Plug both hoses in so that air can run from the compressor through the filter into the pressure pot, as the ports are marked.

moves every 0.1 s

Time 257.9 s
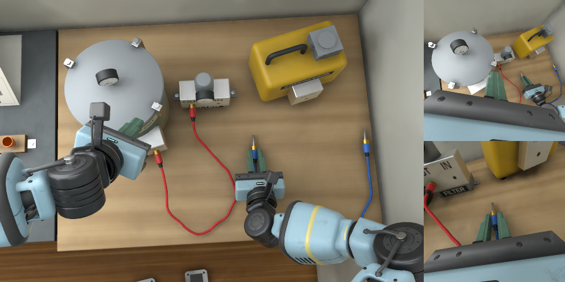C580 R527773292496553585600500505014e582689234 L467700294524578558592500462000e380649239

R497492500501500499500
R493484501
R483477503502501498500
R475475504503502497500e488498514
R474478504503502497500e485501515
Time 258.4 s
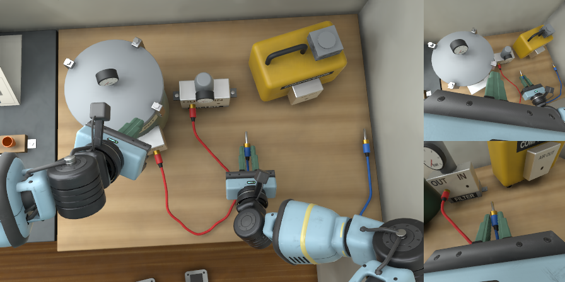C580 R521764293498550586600497504016e580687237 L467700294524578558592500462000e380649239

R477483503502501497500e490510506
R479487503502501497500e496523493
R480488503502501498500e497533485
R480486504502502498500e495535483
R478487504501501497500e489534487
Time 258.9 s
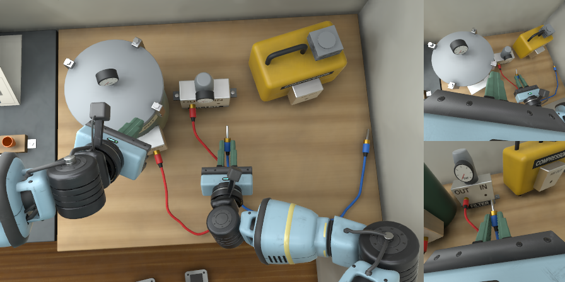C580 R509757295503548588600492501014e577700233 L467701294524578558592500462000e380649239

R476485506501501497500e484532490 L499500500
R474486506500501497500e479537488
R474486506499502497500e473538488
R476487507497502496500e468540486
R479488508495501496500e463541481
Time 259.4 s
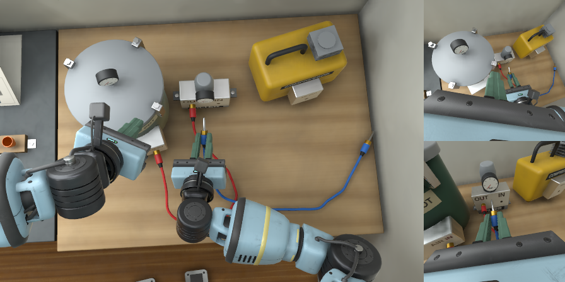C580 R496750297508548587599486499014e564719227 L467700294524578558592500462000e380649239

R483494507493501495500e461538481
R493499507493501492500e467526487
R504508506493500489500e478515492
R517517505496498484500e492511486
R527524503501496479500e506506484
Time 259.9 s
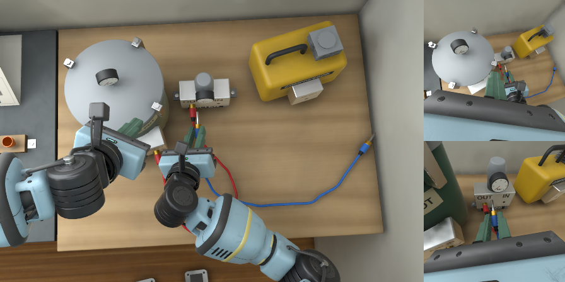C580 R494751301518557580595467502014e550732219 L467700294524578558592500462000e380649239

R528525501505495479500e515499488
R525521502505495483500
R518514505504496488500
R511510507503498492500
R505505505502499496500
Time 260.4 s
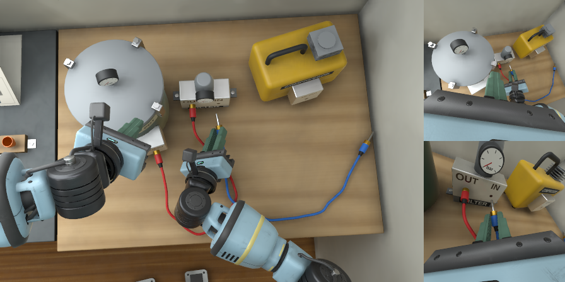C580 R505761303526544586582443505014e556731215 L467701294524578558592500462000e380649239

R502501502
hold
R500500500
hold
R499500501498501500500
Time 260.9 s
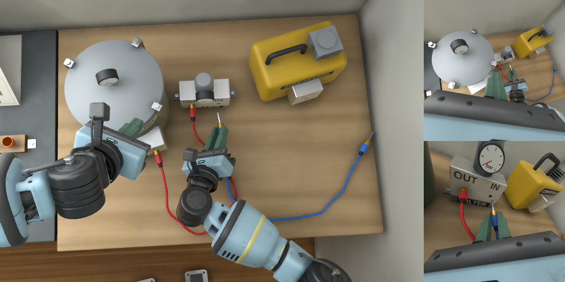C580 R506762304527543586581441504014e556731215 L467701294524578558592500462000e380649239

R499500502497502500500
R499500502496503500500
R500501502494503500500
R500500503494504499500
R499500503494504499500
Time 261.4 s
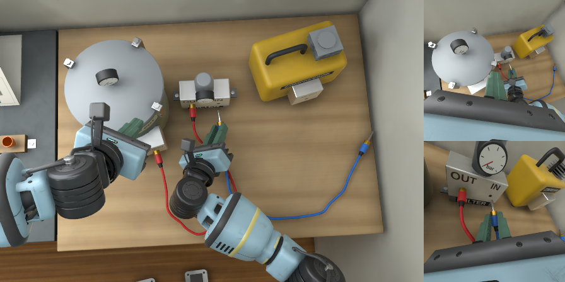C580 R505762306532551580580441505014e552732218 L467700294524578558592500462000e380649239

R499500502494504500500e488505502
R500500502494503500500
R499501502494503500500e486505500
R500499503495504499500
R499500502495503499500e485505501
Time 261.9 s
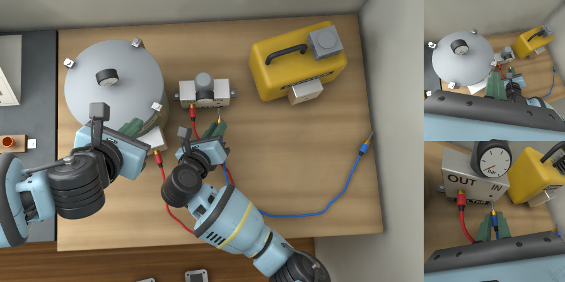C580 R505762307537558573581441506014e545734219 L467700294524578558592500462000e380649239

R499501501495503500500
R499501500497502500500
R500498501
hold
hold
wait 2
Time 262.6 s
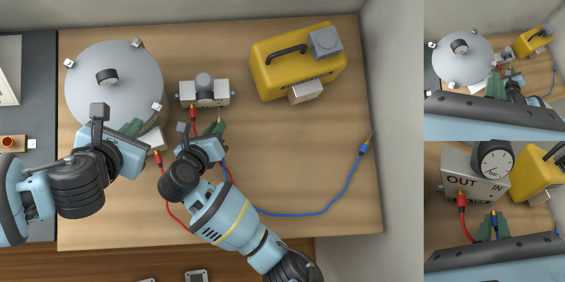C580 R505762307539561569580441507014e542735220 L467700294524578558592500462000e380649239

R500500501e496502497
R500500503e494503497
R499501505e493502498
R500501505e493502499
R500500506e493502499
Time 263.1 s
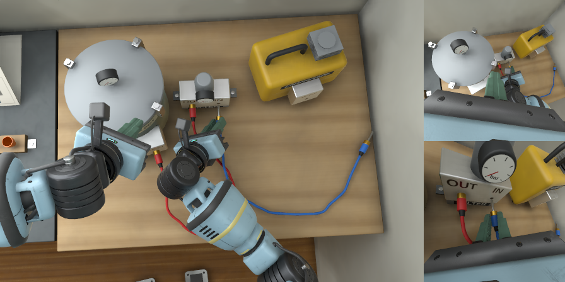C580 R505762309539561569580441507014e539736219 L467700294524578558592500462000e380649239

R500501505e493503499
R499500505e493502499
R500501505e495501500
R500501504
hold
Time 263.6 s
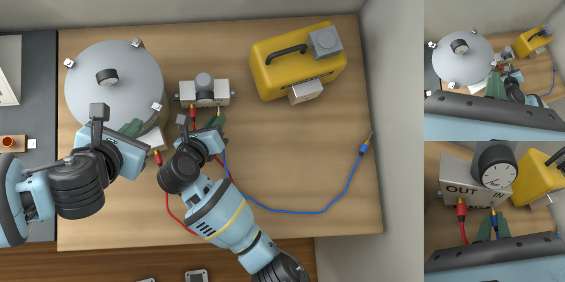C580 R504762312539561569580441506014e537737218 L467701294524578558592500462000e380649239

hold
R500500500
R500500504
R499501508e492501501
R499501511e488502501
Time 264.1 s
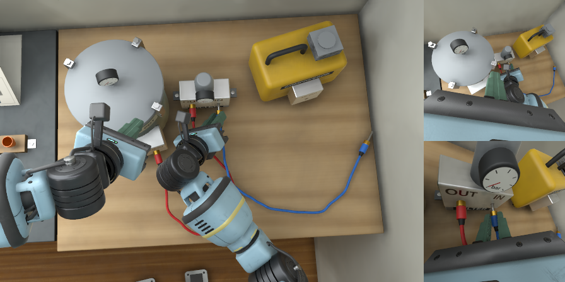C580 R504762313540561568580441506014e535737219 L467700293524578558592500462000e380649239

R499500513e489501502
R499500516e491499504
R499501518e491499505
R499501519e491499505
R499502521e491498506
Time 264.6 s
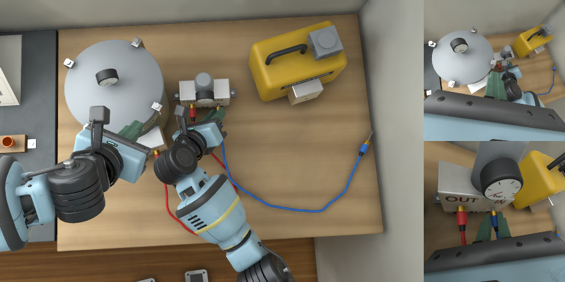C580 R504762315541562567580440506014e529738219 L467700292524578558592500462000e380649239

R499502524e492497506
R499502522502497501500e493498505
R499502518e497499504
hold
hold
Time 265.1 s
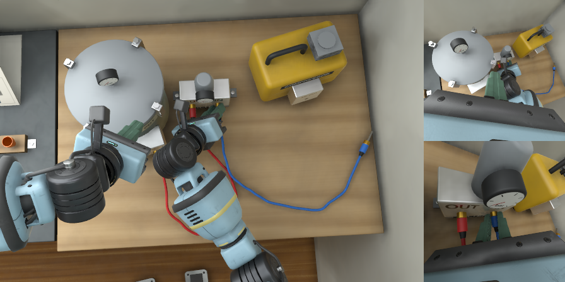C580 R504762317542562566580440506014e526738219 L467700292524578558592500462000e380649239

hold
hold
R500502511
R500502506e500503492
R500502502e497505489
R500502500e497504491
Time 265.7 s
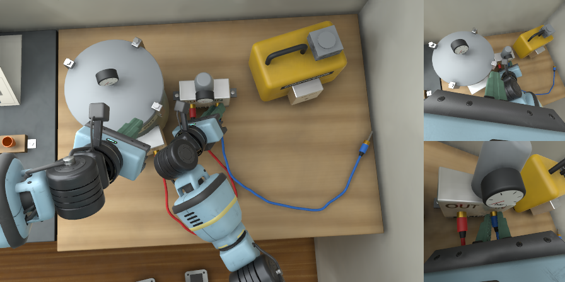C580 R504762317541562567580441506014e525739217 L467700294524578558592500462000e380649239

R500502499e499503494
hold
hold
R500500500500500500500
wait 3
R500500500
hold
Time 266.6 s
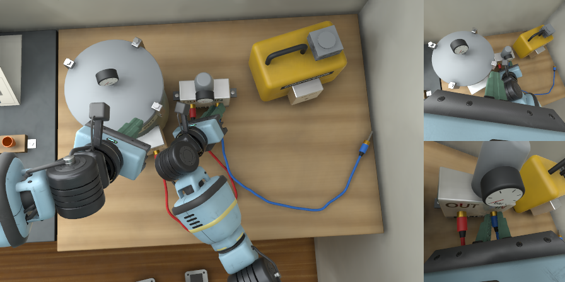C580 R504762317540561569581441506014e524739215 L467700294524578558592500462000e380649239

hold
hold
R500500500500500500520
hold
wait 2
R500499499
